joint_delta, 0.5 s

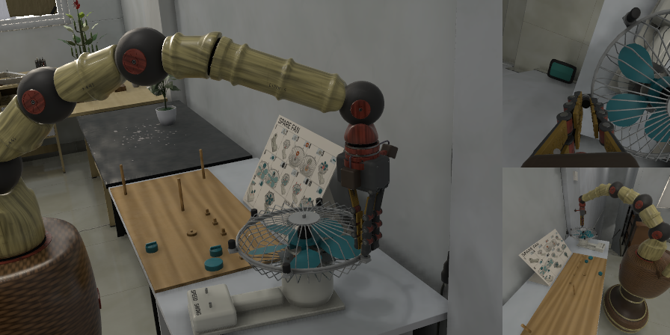R joints 30 48 14 48 1 69 126, 717 -396 931, 0 1 -100, -40 92 0, 13. Torso joints 169. Base. Camera 207 -1337 1476, 28 90 -33, 94 -32 -8

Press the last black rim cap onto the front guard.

R500504503501500492500487 B500500500
